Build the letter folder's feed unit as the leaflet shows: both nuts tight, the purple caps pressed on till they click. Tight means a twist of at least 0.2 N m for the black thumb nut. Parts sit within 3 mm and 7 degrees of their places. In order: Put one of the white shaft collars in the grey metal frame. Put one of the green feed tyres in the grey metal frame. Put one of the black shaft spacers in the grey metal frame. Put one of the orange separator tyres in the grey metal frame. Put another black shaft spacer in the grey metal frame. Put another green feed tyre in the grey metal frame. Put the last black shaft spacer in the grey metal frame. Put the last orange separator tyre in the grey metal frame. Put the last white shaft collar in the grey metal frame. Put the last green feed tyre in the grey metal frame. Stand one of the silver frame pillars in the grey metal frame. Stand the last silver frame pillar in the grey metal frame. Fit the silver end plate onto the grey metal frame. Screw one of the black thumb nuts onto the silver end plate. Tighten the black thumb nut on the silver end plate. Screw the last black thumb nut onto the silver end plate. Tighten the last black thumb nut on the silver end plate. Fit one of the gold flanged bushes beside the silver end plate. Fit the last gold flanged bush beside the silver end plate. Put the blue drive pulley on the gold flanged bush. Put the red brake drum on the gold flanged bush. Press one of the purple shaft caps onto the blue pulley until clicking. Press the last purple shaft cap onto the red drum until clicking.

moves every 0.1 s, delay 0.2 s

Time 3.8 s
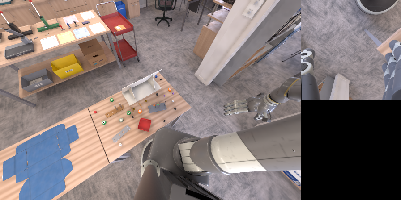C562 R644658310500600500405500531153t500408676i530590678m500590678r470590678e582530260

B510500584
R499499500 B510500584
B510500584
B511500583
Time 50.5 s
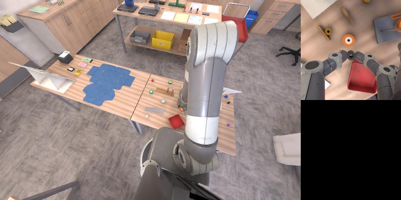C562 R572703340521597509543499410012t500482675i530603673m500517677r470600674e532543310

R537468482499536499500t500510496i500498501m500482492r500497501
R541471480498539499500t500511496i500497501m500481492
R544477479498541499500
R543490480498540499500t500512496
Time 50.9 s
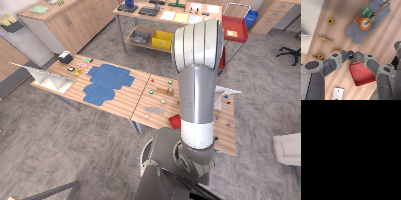C562 R588689332522597496487498401012t500482675i530599675m500517677r470595676e521542307

R538502482498535499500i500498501e511524531
R527511487499524499500e515521526
R515513493499512499500e511515518
R505508496499505499500t500510496i500499500m500483493e504508509
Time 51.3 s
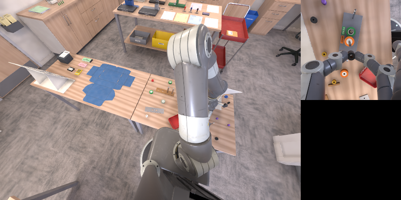C562 R604688324517597484440497420012t500482675i530596676m500517677r470595676e525551317

Rt500509496e500502503
Rt500506498i500499500m500490496r500499501
Rt500503499i500501500m500494498r500500501
Ri500502499r500502499
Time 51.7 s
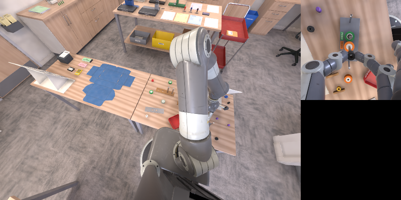C562 R605691323517597482437497423012t500482675i530594676m500517677r470595676e526553320

R501502501i500502499m500493498
R502504501
R502505501
R500505500
R499505500
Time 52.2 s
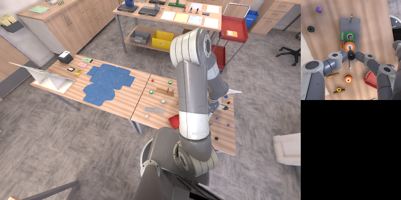C562 R606692323517597482437497423013t500482675i530596675m500518678r470596675e527554321

R500504500i500502499r500501500
R501502500
Rr500502499
R500500500
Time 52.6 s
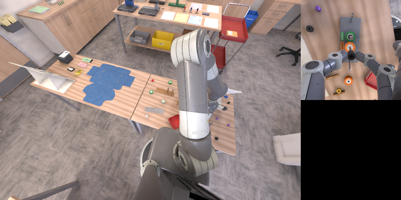C562 R606694323517597482437497423013t500482675i530597675m500518678r470597675e527555322

hold
R500502500
R500508500t500503499i500502499
R500515500
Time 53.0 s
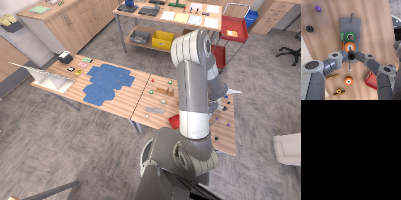C562 R606694323517597482437497422013t500482675i530598675m500518678r470599674e528555322

R500524500
R500529500
R500531500
R500529500t500504498i500499501m500491497r500499500
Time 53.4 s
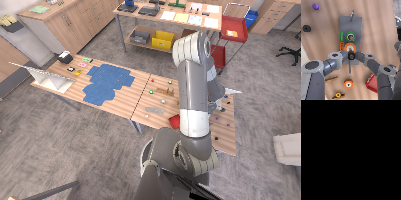C562 R606704323517597482437496423013t500481675i530599674m500518678r470599674e532561328

R500522500t500505498i500497501m500490496r500498501
R500514500t500504498i500498501m500492497
R500507500t500501500i500501500m500498499r500501500
R500503500t500499500i500502499m500501500
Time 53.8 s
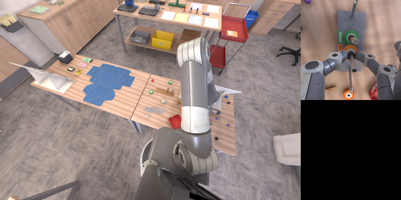C562 R606714323517597482437496423013t500482675i530597675m500518678r470598675e536567332

Rt500497500m500502500
Rt500496500m500503500
Rt500496500m500504500
Rt500496500i500507497m500503500r500506497
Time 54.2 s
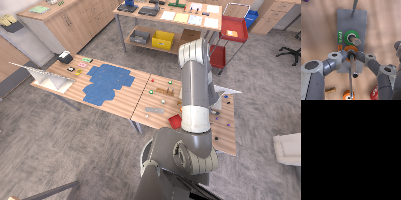C562 R606715323517597482437497422018t500479675i530599674m500520678r470599674e537567333

R500498500i500516491r500515491
R500488500i500518488r500516490
R500475500t500494500i500515489m500505500r500516489
R500458499t500486500i500510492m500513500r500512491
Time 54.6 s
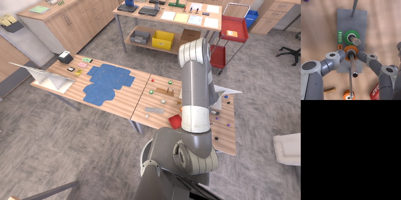C562 R606713323517597482437497422024t500475675i530613666m500523678r470611667e536566331

R497447501500499501500t500486500i500507495m500514500r500508494
R487448508501497501500i500504497
R476458517501494501500t500495500r500502498
R463481527500490502500
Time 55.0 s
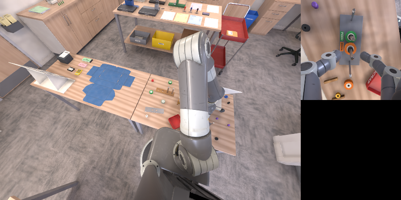C562 R603692325516597484439498421051t500462676i530624657m500536678r470623659e525553320

R453502533501487502500e475497486
R450513535501486502500r500503497e479501492
R450516535501486503500e481505497
R450517535502486503500
